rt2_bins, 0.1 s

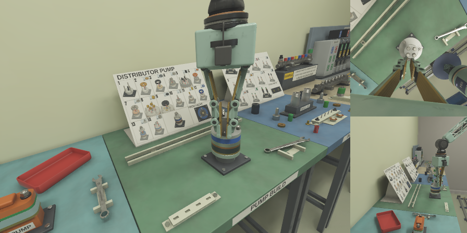R 643 -366 135, -1 0 -100, -98 19 1, 11. Base. Camera 695 54 344, 17 -91 -37, -99 -15 -9

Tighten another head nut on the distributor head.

0 128 128 128 128 128 117 255 128 128 128
